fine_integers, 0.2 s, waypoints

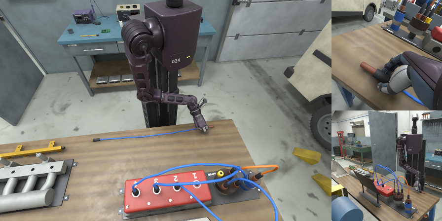R 253 121 15, 11 34 -94, 96 -27 1, 25, tips 13 20 104, 20 57 105, 5 58 105, -8 33 55, -18 33 50. Base. Camera 585 -334 803, -56 31 -77, 49 87 -1
25258,12120,1522,-23073,-17602,-4328,2515,1268,1975,10426,1966,5655,10543,534,5846,10493,-815,3349,5519,-1798,3303,5022,0,0,0

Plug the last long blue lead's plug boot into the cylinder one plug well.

25286,12196,1210,-23064,-17598,-4317,2098,1270,2029,10440,1965,5483,10460,556,5080,10480,-821,3417,5439,-1781,3305,5033,8,-77,-1
